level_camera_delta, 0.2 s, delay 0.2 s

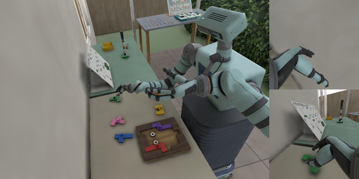R -206 770 892, -77 62 -15, -19 1 98, 20, tips 13 17 104, 13 62 106, 5 37 62. L 41 299 395, -79 -8 60, 61 -16 78, 81, tips 13 10 103, 18 -89 104, 3 -89 105. Base. Camera 848, -6 64 77, 100 10 0

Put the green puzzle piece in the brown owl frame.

R487510521501507501499t500500500i500500500m500500500 L500500500 B500500500
